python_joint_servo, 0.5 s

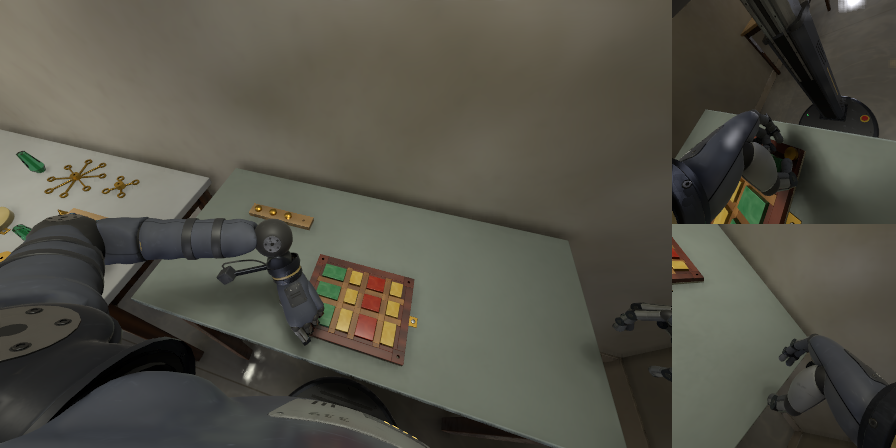R joints 74 111 -93 123 -88 35 168, 359 -443 165, 0 0 -100, 94 35 0, 54, tips 15 12 124, 24 81 126, 6 81 126, -10 40 66, -21 39 59. L joints 45 55 -79 122 91 -70 -78, 265 149 34, 0 0 -100, 72 70 0, 15, tips 17 -26 107, 17 -68 108, 6 -44 74, -10 -40 66, -22 -39 59. Torso joints 780. Base. Camera 122 21 634, 58 17 -80, 28 -96 0
right.servo_j([1.294, 1.937, -1.623, 2.152, -1.529, 0.617, 2.933])
right.gripper.move(0.054)
right.move_thumb(0.015, 0.012, 0.124)
right.move_index(0.024, 0.081, 0.126)
right.move_middle(0.006, 0.081, 0.126)
right.move_ring(-0.010, 0.040, 0.066)
right.move_little(-0.021, 0.039, 0.059)
left.servo_j([0.780, 0.965, -1.374, 2.129, 1.592, -1.223, -1.366])
left.gripper.move(0.015)
left.move_thumb(0.017, -0.026, 0.107)
left.move_index(0.017, -0.068, 0.108)
left.move_middle(0.006, -0.044, 0.074)
left.move_ring(-0.010, -0.040, 0.066)
left.move_little(-0.022, -0.039, 0.059)
torso.move(0.780)
base.move(0.000, 0.000, 0.000)

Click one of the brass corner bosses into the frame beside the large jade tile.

right.move_middle(0.006, 0.082, 0.126)
right.move_little(-0.022, 0.039, 0.059)
left.servo_j([0.762, 0.957, -1.382, 2.089, 1.582, -1.210, -1.402])
left.move_index(0.017, -0.067, 0.108)
left.move_little(-0.021, -0.040, 0.059)
